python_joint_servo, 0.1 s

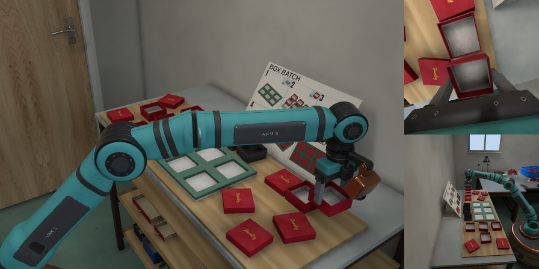R joints 16 37 52 0 91 66, 969 -256 98, 0 0 -100, 99 15 0, 81. Camera 348 -932 780, 30 81 -50, 94 -34 0
arm.servo_j([0.275, 0.641, 0.904, 0.001, 1.591, 1.147])
arm.gripper.move(0.081)

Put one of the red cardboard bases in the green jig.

arm.servo_j([0.228, 0.551, 1.020, 0.002, 1.567, 1.178])
arm.gripper.move(0.080)
